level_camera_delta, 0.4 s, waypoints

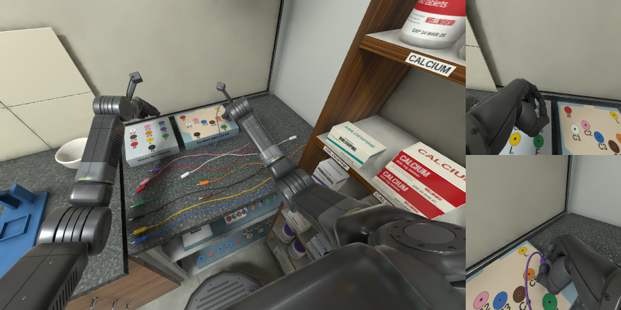R -29 473 668, -54 74 40, 58 -2 82, 2, tips 16 34 106, 19 57 108, 6 45 63, -10 43 56, -22 42 51. L -292 408 586, 48 73 48, 71 0 -71, 0, tips 17 -40 106, 20 -52 108, 6 -44 68, -10 -41 61, -21 -40 55. Base. Camera 538, 0 75 66, 100 0 0

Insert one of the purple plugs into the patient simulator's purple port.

R500505500500500500498t501512494i502487493m500500500r500500500l500501499 L500500500t500498499i500502499m500500501r500500501l500500501 B500500500
